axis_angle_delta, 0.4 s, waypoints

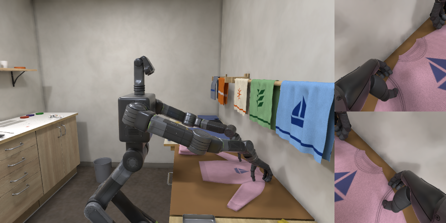R 679 -90 820, 0 0 -100, 98 18 0, 45, tips 15 17 124, 21 77 125, 4 77 125, -12 78 122, -28 79 109. L 679 155 820, 0 0 -100, -99 17 0, 45, tips 15 -17 124, 21 -76 125, 4 -77 125, -12 -77 122, -27 -79 109. Base. Camera 238 -1155 1390, -6 98 -18, 100 6 -1

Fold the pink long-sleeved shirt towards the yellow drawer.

right position: 0.1 0.0 -0.4; gripper: 4.6; thumb: 0.0 0.0 0.0; index: 0.0 0.0 0.0; middle: 0.0 0.1 0.0; ring: 0.0 0.0 0.0; little: 0.0 0.1 0.0
left position: 0.0 0.0 -0.3; gripper: 4.4; thumb: 0.0 0.0 0.0; index: 0.0 0.1 0.0; middle: 0.0 -0.1 0.0; ring: 0.0 0.0 0.0; little: 0.0 0.0 0.0
base: 0.0 0.0 0.0
